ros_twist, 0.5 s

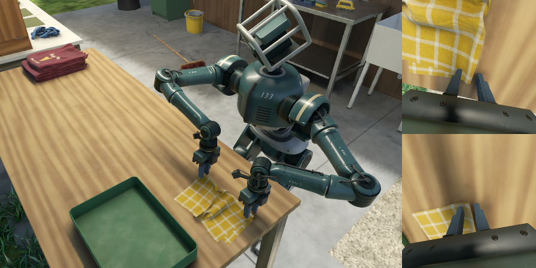R 382 2 26, 14 0 -99, -98 -11 -14, 23. L 374 256 24, 9 0 -100, -100 2 -9, 31. Base. Camera 947 667 926, -50 -60 -62, -77 63 0

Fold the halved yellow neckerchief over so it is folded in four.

right_twist: {linear: {x: -0.001, y: 0.000, z: -0.007}, angular: {x: -0.01, y: -0.01, z: 0.01}}
right_gripper: {position: 0.020}
left_twist: {linear: {x: -0.001, y: -0.001, z: -0.007}, angular: {x: 0.00, y: -0.03, z: 0.00}}
left_gripper: {position: 0.031}
cmd_vel: {linear: {x: 0.000, y: 0.000}, angular: {z: 0.000}}
